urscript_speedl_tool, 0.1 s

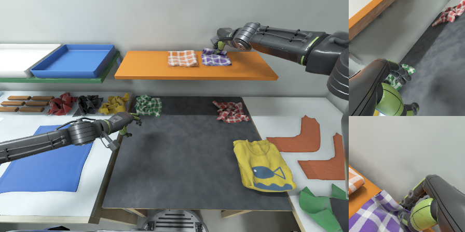R 201 276 673, -8 86 51, -12 -51 85, 1, tips 16 31 124, 23 47 124, 6 47 124, -10 43 57, -21 41 52. L -183 500 358, 16 95 26, -51 31 -80, 46, tips 15 -17 124, 24 -77 125, 6 -77 125, -10 -40 66, -22 -39 60. Base. Camera 610, 0 75 66, 100 0 0

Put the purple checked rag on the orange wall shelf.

speedl(in_tool([0.004, 0.014, -0.060, -0.06, -0.02, 0.09]), a=5) # right
rq_move(202) # right
set_thumb([-0.004, -0.020, 0.004]) # right
set_index([-0.005, 0.036, -0.001]) # right
set_middle([0.003, 0.042, 0.002]) # right
set_ring([0.000, 0.000, 0.000]) # right
set_little([0.000, 0.000, 0.000]) # right
speedl(in_tool([0.000, 0.000, 0.000, 0.00, 0.00, 0.00]), a=5) # left
rq_move(134) # left
set_thumb([0.000, 0.000, 0.000]) # left
set_index([0.000, 0.000, 0.000]) # left
set_middle([0.000, 0.000, 0.000]) # left
set_ring([0.000, 0.000, 0.000]) # left
set_little([0.000, 0.000, 0.000]) # left
set_base([0.000, 0.000, 0.00])
